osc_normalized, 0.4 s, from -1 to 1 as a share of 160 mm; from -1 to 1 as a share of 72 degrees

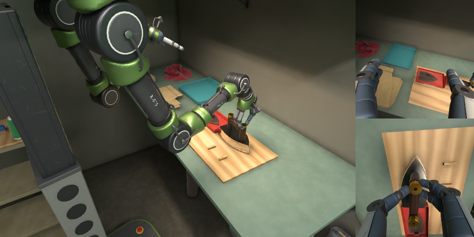R 629 -198 1044, 0 0 -100, -99 14 0, 16, tips 0 -18 144, 12 18 147, -12 14 146. L 550 223 1334, 82 0 -58, 0 -100 1, 126, tips 0 75 145, 12 -74 147, -12 -74 147. Base. Camera -109 -708 1646, 49 68 -55, 79 -61 -4

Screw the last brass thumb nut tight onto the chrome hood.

[-0.003, -0.012, -0.001, 0.002, 0.003, -0.550, 0.98, 0.000, 0.001, 0.001, 0.000, -0.001, 0.000, 0.000, 0.000, 0.000, 0.002, 0.002, -0.001, 0.000, 0.000, 0.000, -1.00, 0.000, 0.000, 0.000, 0.000, 0.000, 0.000, 0.000, 0.000, 0.000, 0.000, 0.000, 0.000]
